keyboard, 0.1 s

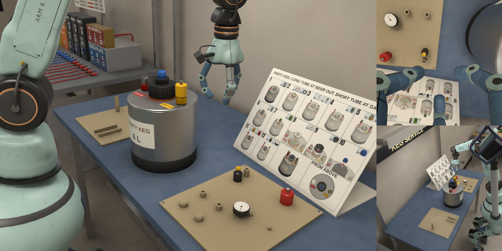R 91 298 807, -1 100 1, -22 -1 97, 47, tips 0 -31 146, 27 15 146, -27 16 147. Base. Camera 556, 0 43 90, 100 -1 0

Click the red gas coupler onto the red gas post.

> d16 f14 s11 e1
